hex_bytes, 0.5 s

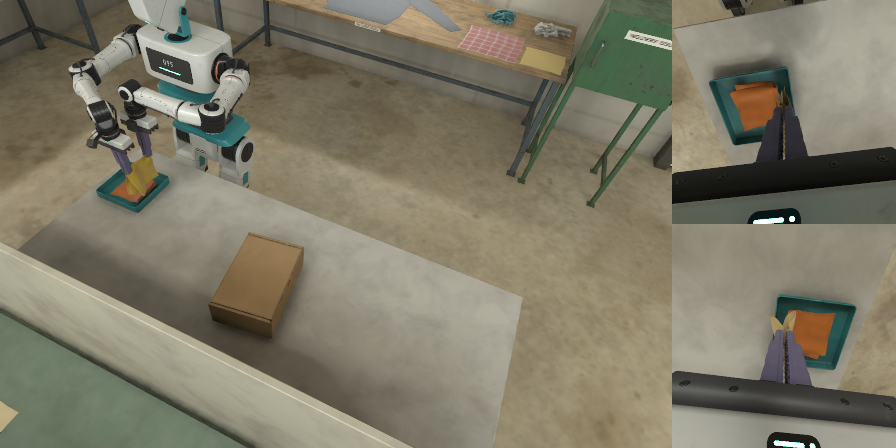R -680 1138 1200, 3 100 5, -91 0 42, 4. L -634 1137 1297, -2 100 -6, 91 -1 -43, 4. Base. Camera 1327, 5 75 65, 100 -7 0

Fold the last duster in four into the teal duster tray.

80B7F47FF800800800FA38098107FF800800800FB5800800807
